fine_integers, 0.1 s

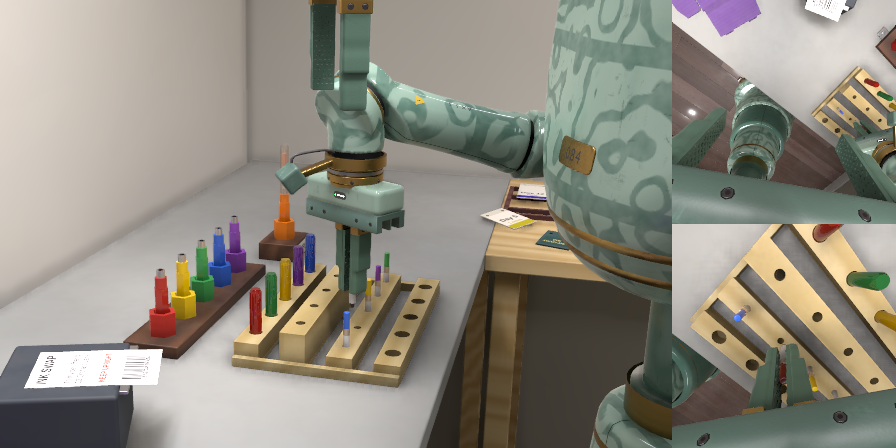R 273 -272 881, 0 0 -100, 55 -83 0, 7. L 345 -42 1139, 0 0 -100, 0 -100 0, 110. Base. Camera 506 709 1238, -20 -94 -28, -98 21 2
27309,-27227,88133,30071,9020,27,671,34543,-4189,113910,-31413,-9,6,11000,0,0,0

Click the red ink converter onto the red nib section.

31537,-28062,90395,30111,9036,-21,0,34592,-4218,113886,-31410,-10,10,11000,-10,2,-1
